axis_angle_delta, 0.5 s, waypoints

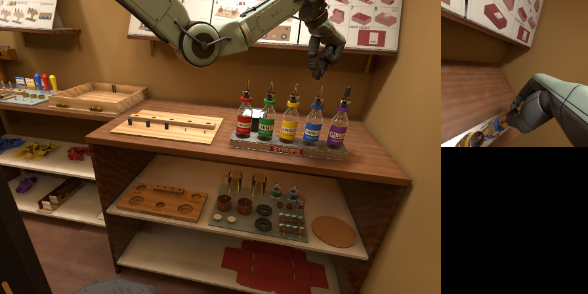R 788 -265 303, 4 -1 -100, 93 -37 4, 3, tips 19 40 149, 22 69 151, 8 54 76, -13 51 67. Base. Camera -76 -617 439, 66 60 -45, 69 -72 4

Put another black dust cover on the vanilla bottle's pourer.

position: 0.5 -1.8 -1.1; rotation: -0.54 -0.83 -0.14 0.4; gripper: 0.1; thumb: 0.2 1.1 -0.3; index: 0.2 -1.1 -0.3; middle: 0.0 0.0 0.0; ring: 0.0 0.1 0.0
base: 0.0 0.0 0.0
